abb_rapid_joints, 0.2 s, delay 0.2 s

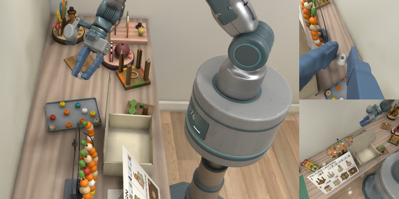R joints 45 43 111 76 53 31, 541 -232 343, 60 50 -62, 65 -76 1, 23. Torso joints 426. Base. Camera 734 757 1218, -32 -64 -70, -93 35 10
MoveAbsJ [44.5,43.3,111.1,75.6,53.4,31.4], vmax, fine, tool0;
g_MoveTo 23.3;
Set_torso [425.6];
Set_base [0.0,0.0,0.0];

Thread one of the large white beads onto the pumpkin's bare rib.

MoveAbsJ [35.5,43.6,104.6,60.5,60.8,43.6], vmax, fine, tool0;
g_MoveTo 0.3;
Set_base [0.1,0.1,0.0];
